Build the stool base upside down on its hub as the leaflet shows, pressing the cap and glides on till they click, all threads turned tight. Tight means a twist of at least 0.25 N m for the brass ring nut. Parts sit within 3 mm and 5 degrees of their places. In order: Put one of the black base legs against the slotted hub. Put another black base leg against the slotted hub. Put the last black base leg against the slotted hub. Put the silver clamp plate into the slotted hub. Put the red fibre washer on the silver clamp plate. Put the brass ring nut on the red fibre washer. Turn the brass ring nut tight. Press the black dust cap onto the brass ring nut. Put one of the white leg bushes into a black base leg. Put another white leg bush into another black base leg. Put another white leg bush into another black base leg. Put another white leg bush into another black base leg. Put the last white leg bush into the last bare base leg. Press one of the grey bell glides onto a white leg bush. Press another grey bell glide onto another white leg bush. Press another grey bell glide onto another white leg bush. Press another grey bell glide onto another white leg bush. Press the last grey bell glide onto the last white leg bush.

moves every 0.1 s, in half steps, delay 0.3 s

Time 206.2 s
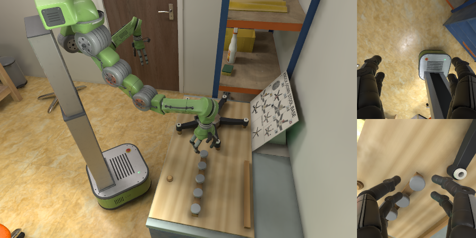C544 R527723429499600501590501543057t518463647i518536646m482537646r482463647e459669461 L426713631500600500548500412126t518574647i518426647m482426647r482574647e370668581

hold
hold
R496512503t500506500i500495500m500495500r500506500
R494526503t500511500i500489500m500489500r500511500
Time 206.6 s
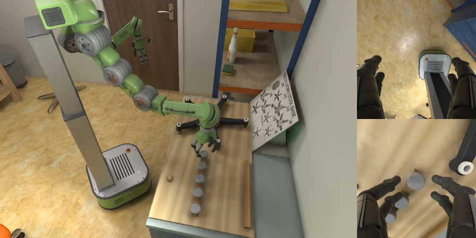C544 R528726428500600500591500542057t518463647i518536646m482537646r482463647e458670461 L426713631500600500548500412126t518574647i518426647m482426647r482574647e370668581

R496526503t500512500i500488500m500488500r500512500
R498520500t500512500i500488500m500488500r500513500
R496514501t500512500i500488500m500488500r500513500
R496506501t500504499i500495499m500495499r500506499
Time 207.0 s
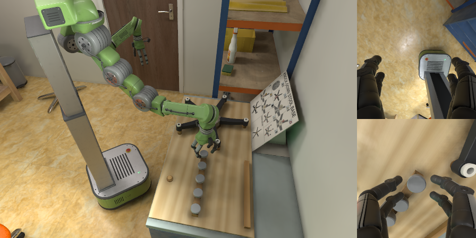C544 R528730429500600500591500542043t518471647i518530646m482530647r482470647e458671462 L426713631500600500548500412126t518574647i518426647m482426647r482574647e370668581

Rt500514495i500481493m500480493r500520492
Rt500524487i500466482m500466482r500534481
Rt500531483i500458474m500458474r500542473
hold
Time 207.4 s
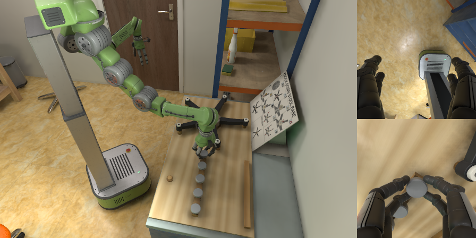C544 R528732429500600500591500542023t518481647i518520646m482521647r482481647e458671462 L426713631500600500548500412126t518574647i518426647m482426647r482574647e370668581

Rt499527485m500460475r500541474
hold
hold
R496472503
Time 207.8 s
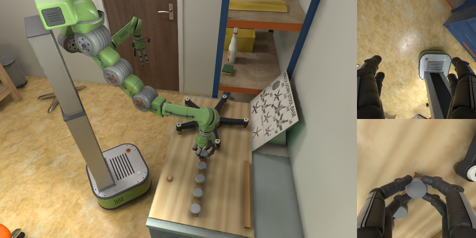C544 R528733429500600500591500542014t520486644i518517645m482517645r482483645e458671462 L426713631500600500548500412126t518574647i518426647m482426647r482574647e370668581

R497444505500498500500
R493420521500496500500
R489410544500494500500
R483416574500488500500
R479436598500484502500
